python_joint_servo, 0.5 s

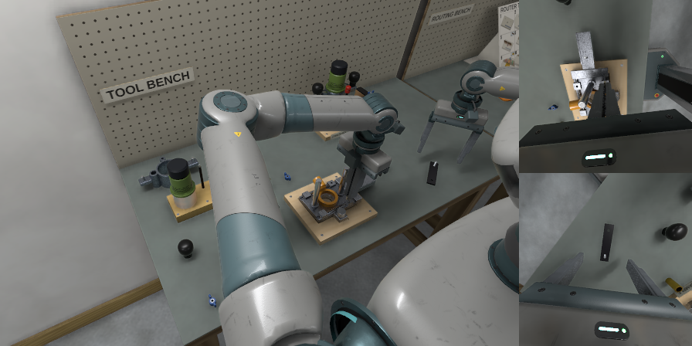R joints 105 87 -112 112 -92 84 -100, 441 -558 62, -1 0 -100, 82 58 -1, 104. L joints 95 -11 -99 94 94 -80 -163, 442 -202 74, 0 1 -100, -100 -6 0, 4. Torso joints 698. Base. Camera 38 309 761, 61 -34 -71, -49 -87 0
right.servo_j([1.841, 1.523, -1.962, 1.958, -1.608, 1.458, -1.752])
right.gripper.move(0.104)
left.servo_j([1.660, -0.187, -1.735, 1.637, 1.643, -1.394, -2.839])
left.gripper.move(0.004)
torso.move(0.698)
base.move(0.000, 0.000, 0.000)

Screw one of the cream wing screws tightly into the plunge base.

right.servo_j([1.840, 1.523, -1.963, 1.958, -1.609, 1.456, -1.752])
left.servo_j([1.666, -0.185, -1.732, 1.638, 1.655, -1.387, -2.653])
left.gripper.move(0.022)
